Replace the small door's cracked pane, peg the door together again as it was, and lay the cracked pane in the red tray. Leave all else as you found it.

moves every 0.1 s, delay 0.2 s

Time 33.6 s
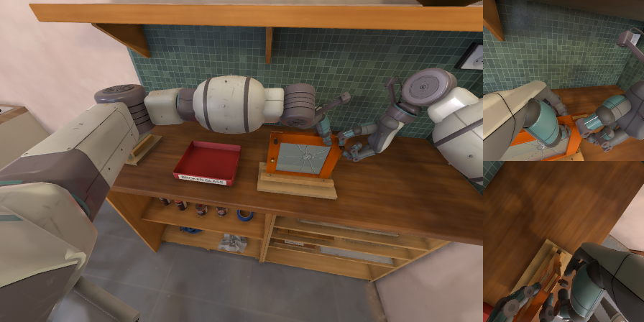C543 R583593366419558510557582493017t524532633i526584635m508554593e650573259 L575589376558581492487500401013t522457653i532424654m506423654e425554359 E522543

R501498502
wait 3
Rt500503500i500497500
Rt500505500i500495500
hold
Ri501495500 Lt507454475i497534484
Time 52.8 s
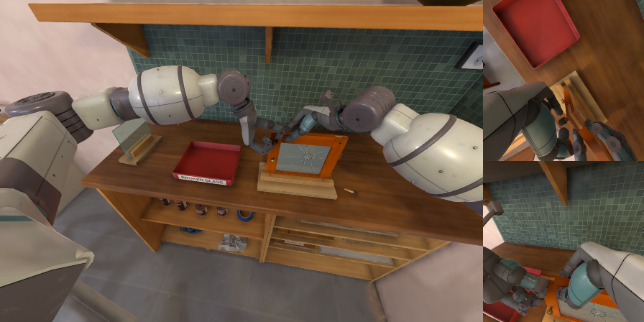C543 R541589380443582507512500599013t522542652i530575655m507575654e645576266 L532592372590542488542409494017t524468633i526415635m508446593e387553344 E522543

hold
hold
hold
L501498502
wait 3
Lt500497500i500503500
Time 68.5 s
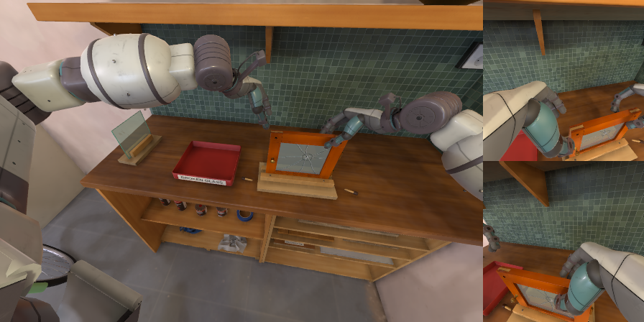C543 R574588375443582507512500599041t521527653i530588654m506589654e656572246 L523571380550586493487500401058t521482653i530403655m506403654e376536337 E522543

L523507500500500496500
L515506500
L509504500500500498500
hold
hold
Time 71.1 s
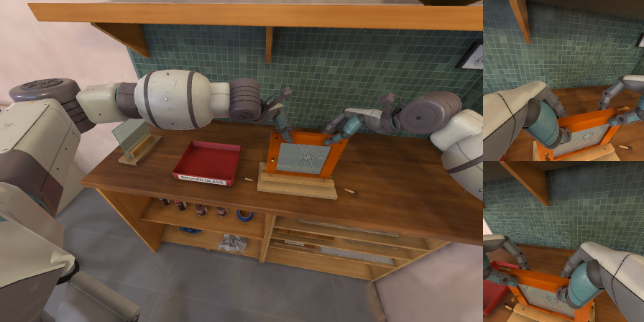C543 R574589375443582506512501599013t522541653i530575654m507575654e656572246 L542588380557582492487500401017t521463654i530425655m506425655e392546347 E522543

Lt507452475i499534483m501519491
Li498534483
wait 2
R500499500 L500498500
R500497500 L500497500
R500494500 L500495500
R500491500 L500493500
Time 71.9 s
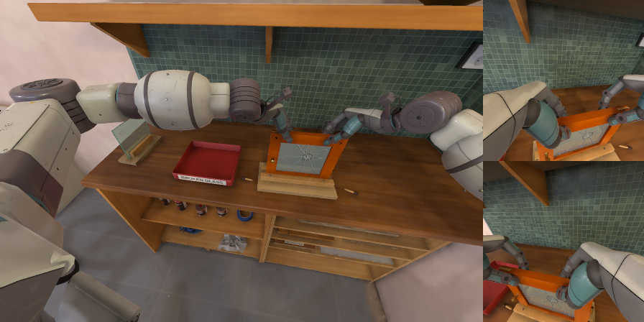C543 R574588375443582506512501599013t522541653i529575654m506575654e656572246 L542588380557582492487500401013t522459653i530426655m506426654e392546347 E522543

R500489500 L500492499
R500490500 L500493499
R500492500 L500492500
R501493500 L500493500
L500495500
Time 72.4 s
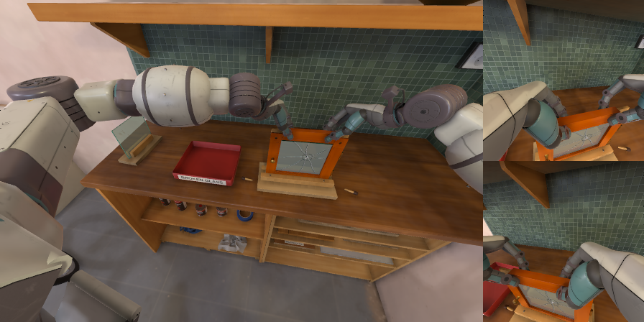C543 R574585375443582506512501599013t522541653i529575654m506575654e656571247 L542585380557582492487500401013t522459653i530426655m506426654e392545347 E522543

L500497499
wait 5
L500500499
hold
hold
R500497500 L500499499
R500495500 L500497499
R500492500 L500493499
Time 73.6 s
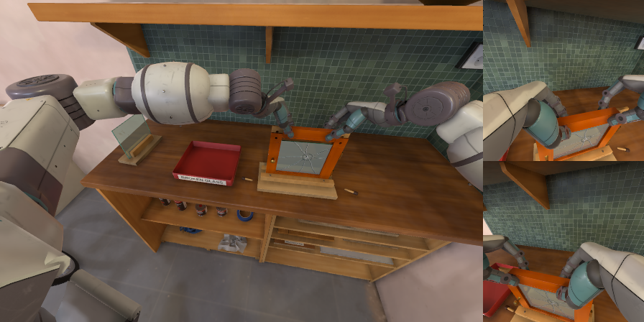C543 R574583375443582506512501599013t522541653i529575654m506575654e656570247 L542583380557582492487500401013t522459653i530426655m506426654e392544347 E522543

R501488499e502492501 L500489499
R500486499e502491501 L500487499
R500485500 L500487499
R500485500 L500486499
R500487499 L500488499e500492500
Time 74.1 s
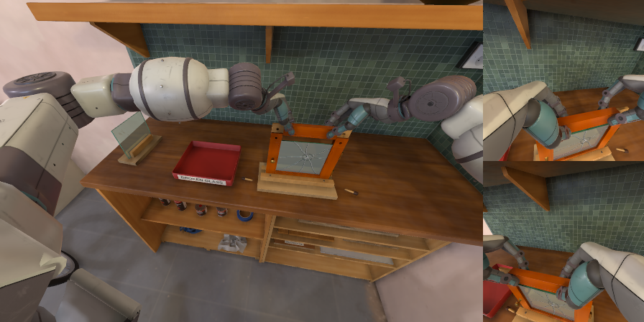C543 R574579375443582506512501599013t522542653i529575654m506575654e656567248 L542579379557582492487500401013t522459653i530426655m506426654e392542347 E522543

R500491499 L500490500e500493500
R500490501 L500490501e500494500
R500492501 L500492500
R500496500 L500496500
R500497500
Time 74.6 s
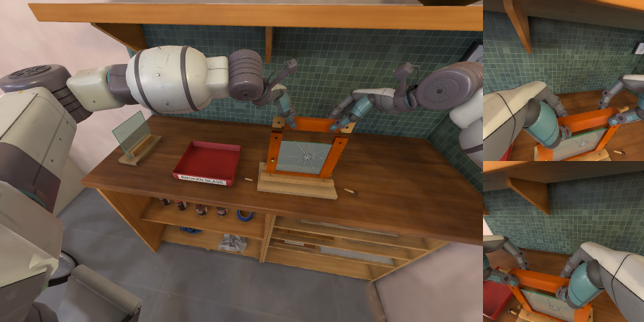C543 R574573375443582506512501599013t522542653i529575654m506575654e656565249 L542573380557582492487500401013t522459653i530426655m506426654e392540347 E522543

hold
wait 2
L500499500t503474491i499519493m500510496
L500498500t501500500i500501500m500501500
L500497500t500501500i500499500m500499500
L500496499
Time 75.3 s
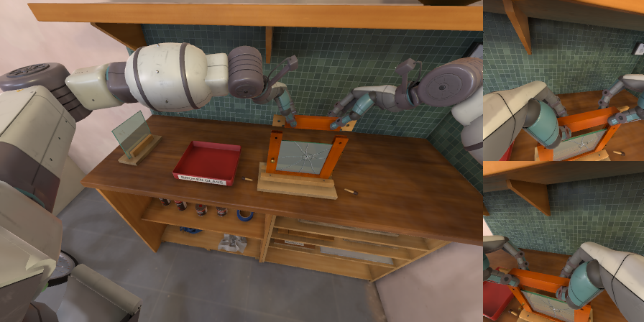C543 R574572375443582506512501599013t522542653i529575654m506575654e656565250 L542572380557582492487500401013t522460653i530426655m506426654e392539347 E522543

L500495499t500499499i500499499m500499499
L499493500t500500499m500499500
Rt505547476m501483492 L496490501t500504500i500496500m500495500
L493485501t500508500i500492500m500491500
R500499498 L491481501t500508501i500490500m500491500
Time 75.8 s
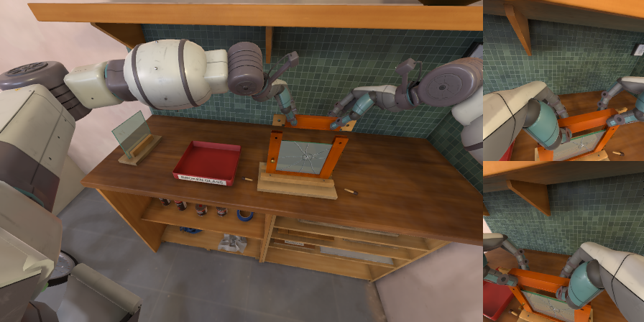C543 R574572375443582506511501599013t522542653i529575654m506575654e656565250 L542570380557582492486500401019t522463653i530423654m506423654e392538347 E522543

R501499496 L490478501i500494500m500495500
R503499490 L492482501t500502500e493490496
R505499483 L495489501
R509500474
R512501467 L501499499
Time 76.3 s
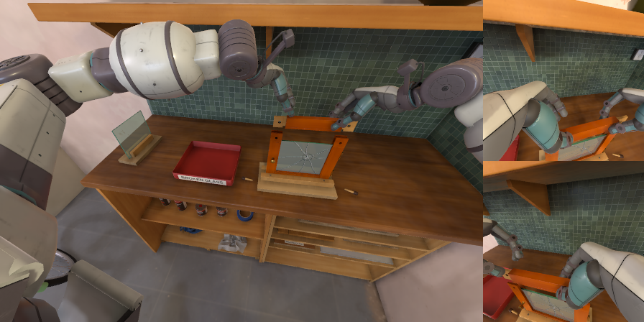C543 R574572373443582506512501599013t521542653i529575654m506575654e657564248 L538561380557582492487500401036t522471653i530414655m506414654e389534345 E522543

R516506462 L506504498500500502500
R520510461 L511508497501500505500
R525515464 L518514496502500509500t500499500
R528521467e509494451 L524517495502500512500
R530526471 L528520494502500513500
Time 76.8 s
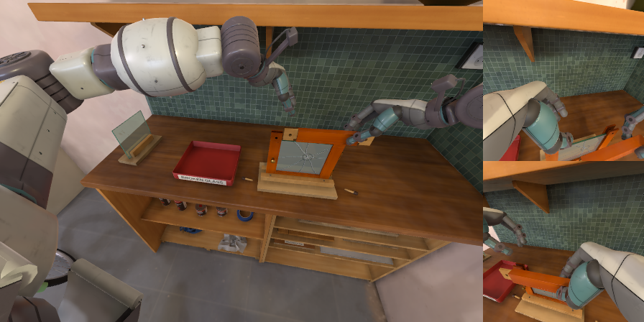C543 R582575356443582507512500599013t521542653i529575654m506575654e663564229 L540561380554584492486500401037t522471653i530413655m506414654e392533347 E522543

R530525474 L528521493502500513500e545490517
R525522478500500500500 L526520494502499512500e545489515
R520517482 L523518494502500511500
R513513488 L517514496501500509500
R508507493 L511508498501500506500
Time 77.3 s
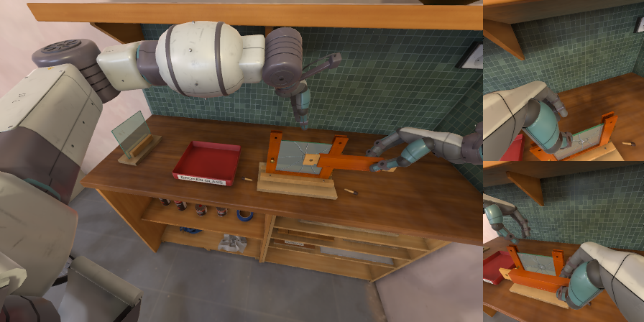C543 R596587341443582507512500599013t521542653i529575654m506575654e666561205 L552572377535594495487500401036t522470653i530413655m506414654e413529355 E522543

R503503497
L500501499
L499500499
hold
hold
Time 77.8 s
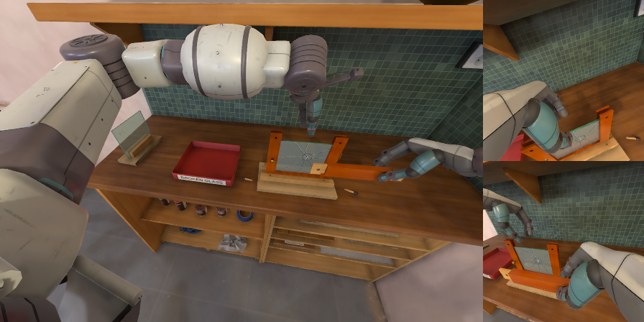C543 R600591337443582507512500599013t521542653i529575654m506575654e666560199 L557577375526597496487500401036t522470653i530413655m506414654e423528358 E522543

L501503501
L502507502
L502513502
L503517503
L503521503e503509501
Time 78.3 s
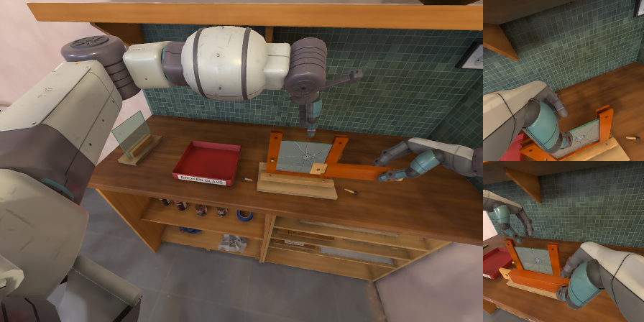C543 R600591337443582507512500599013t521542653i529575654m506575654e666560199 L557578376526597497487500401036t522470653i530413655m506414654e423529358 E522543

L503523503e502509500
L501523502e501510500
L500523501
L500522500
L500518500
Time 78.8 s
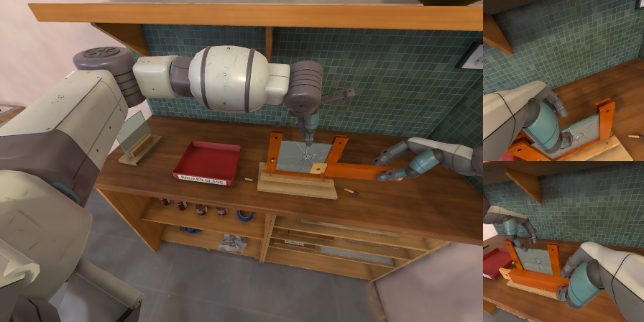C543 R601591338443582507512500599013t521542653i529575654m506575654e666560199 L559589378526597496486500401036t522470653i530413655m506414654e425534359 E522543

L500514500
L500509500
hold
L500501500499500500500
L500500500
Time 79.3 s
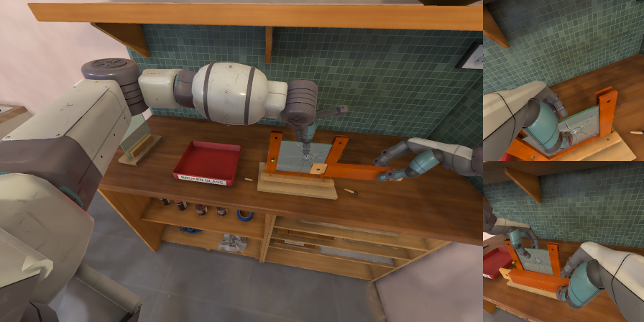C543 R601591338443582507512500599013t521542653i529575654m506575654e666560199 L559598378526597497486500401036t522470653i530413655m506414654e425539359 E522543

hold
Lt500493501i500504501m499504501
Lt499494501i501504501
Lt500493500i501504500m499505500
Lt501491499i500505500m500506499
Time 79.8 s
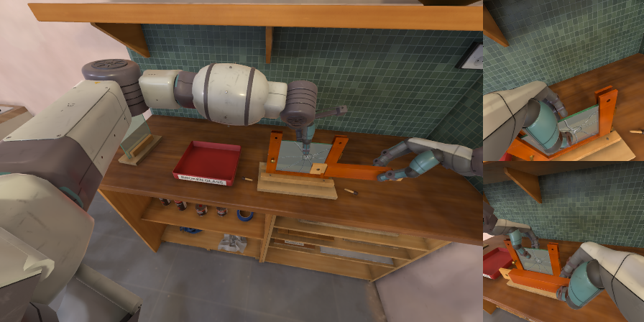C543 R601591338443582507512500599013t521542653i529575654m506575654e666560199 L559598378526597496486499401031t522467654i530415655m506416655e425540359 E522543

Lt501491499i500505500m500506499
Lt501491499i500505499m500506498
Lt501492499i500507499m501506499
Lt501492499i499506499m501506499
Lt501494499i499506499m500506499
